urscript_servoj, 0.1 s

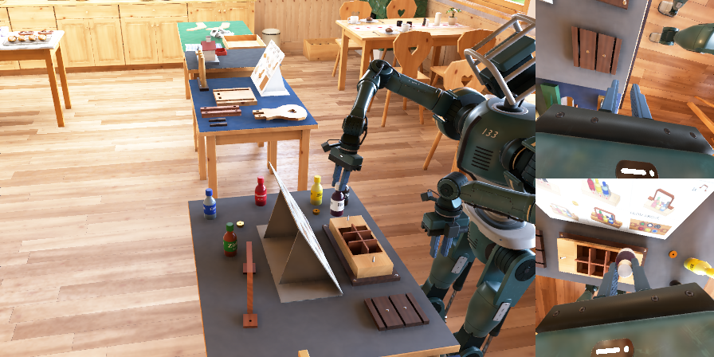R joints 114 31 -120 98 -79 61 39, 510 -123 1068, 19 8 -98, 39 -92 0, 24. L joints 110 70 -111 128 -86 84 -33, 350 272 1058, 0 0 -100, -100 0 0, 22. Torso joints 483. Base. Camera 1047 1312 1904, -18 -86 -47, -98 20 1
servoj([1.9974, 0.5403, -2.0991, 1.7165, -1.3754, 1.0726, 0.6773]) # right
rq_move(199) # right
servoj([1.9203, 1.2144, -1.9320, 2.2367, -1.4949, 1.4666, -0.5757]) # left
rq_move(204) # left
set_torso([0.483])
set_base([0.000, 0.000, 0.0000])

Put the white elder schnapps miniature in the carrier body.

servoj([2.0085, 0.4279, -2.0506, 1.7336, -1.3520, 1.0809, 0.7213]) # right
rq_move(255) # right
servoj([1.9186, 1.2147, -1.9331, 2.2373, -1.4968, 1.4644, -0.5754]) # left
